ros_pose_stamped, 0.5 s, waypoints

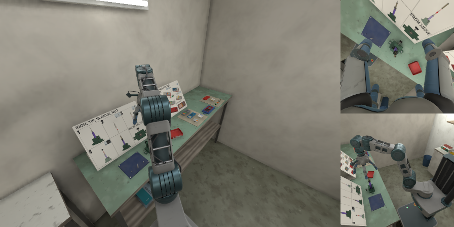R 536 -288 284, 0 0 -100, -8 -100 0, 160, tips 0 -93 158, 93 0 158, 0 93 158, -93 0 158. Base. Camera 0 98 734, 56 -61 -56, -74 -68 0
pose: {position: {x: 0.5355, y: -0.2882, z: 0.2842}, orientation: {x: -0.999, y: 0.039, z: 0.000, w: 0.001}}
gripper: {position: 0.1604}
thumb: {thumb_x: 0.0000, thumb_y: -0.0930, thumb_z: 0.1576}
index: {index_x: 0.0929, index_y: 0.0000, index_z: 0.1576}
middle: {middle_x: 0.0000, middle_y: 0.0929, middle_z: 0.1576}
ring: {ring_x: -0.0929, ring_y: 0.0000, ring_z: 0.1576}
base: {forward: 0.0000, left: 0.0000, turn_left: 0.000}

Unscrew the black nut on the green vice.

pose: {position: {x: 0.5337, y: -0.2853, z: 0.2625}, orientation: {x: -0.988, y: 0.154, z: 0.000, w: 0.001}}
gripper: {position: 0.1227}
thumb: {thumb_x: 0.0000, thumb_y: -0.0693, thumb_z: 0.1578}
index: {index_x: 0.0702, index_y: 0.0000, index_z: 0.1579}
middle: {middle_x: 0.0000, middle_y: 0.0702, middle_z: 0.1579}
ring: {ring_x: -0.0702, ring_y: 0.0000, ring_z: 0.1579}
base: {forward: 0.0001, left: 0.0000, turn_left: 0.000}
